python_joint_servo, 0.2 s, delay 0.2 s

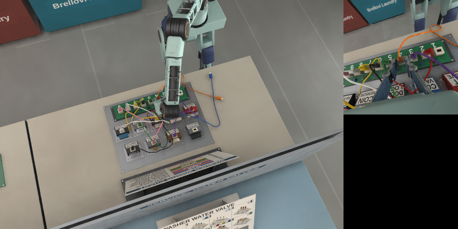R joints 41 60 15 71 -30 86 -16, 388 -326 58, -59 0 -81, 2 100 -1, 24. Torso joints 391. Base. Camera 1027 -538 1550, -34 15 -93, 34 94 3
arm.servo_j([0.708, 1.047, 0.268, 1.237, -0.523, 1.496, -0.274])
arm.gripper.move(0.024)
torso.move(0.391)
base.move(0.000, 0.000, 0.000)

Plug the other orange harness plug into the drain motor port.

arm.servo_j([0.670, 0.986, 0.284, 1.127, -0.490, 1.640, -0.325])
